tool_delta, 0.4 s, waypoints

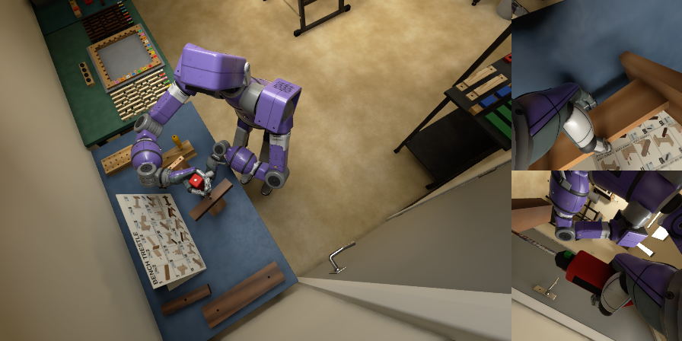R -235 926 282, 72 9 -69, 69 -1 72, 0, tips 14 38 120, 20 55 122, 6 44 120, -12 49 119. L -352 1223 401, -70 0 -72, -1 -100 1, 63, tips 15 -6 124, 22 -84 126, 4 -84 125, -13 -84 121. Base. Camera 2111, -6 93 36, 100 6 0

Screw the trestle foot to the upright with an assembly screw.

R508498501501500501500t508538477i499476489m500497498r500497499 L501495499501500500485t503444482i499529495m500516497r500506499 B500500500
